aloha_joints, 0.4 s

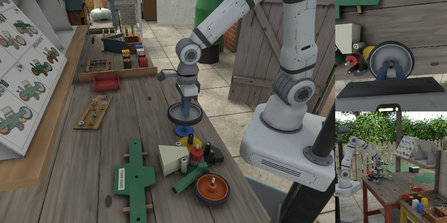R joints -39 11 122 0 47 -4, 379 255 106, 0 0 -100, 68 -74 0, 21. Torso joints 453. Base. Camera 101 865 568, 41 -71 -57, -87 -50 0
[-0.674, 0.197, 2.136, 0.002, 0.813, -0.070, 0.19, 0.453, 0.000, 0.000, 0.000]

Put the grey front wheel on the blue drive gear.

[-0.675, 0.205, 2.141, 0.002, 0.800, -0.069, 0.00, 0.453, 0.000, 0.000, 0.000]
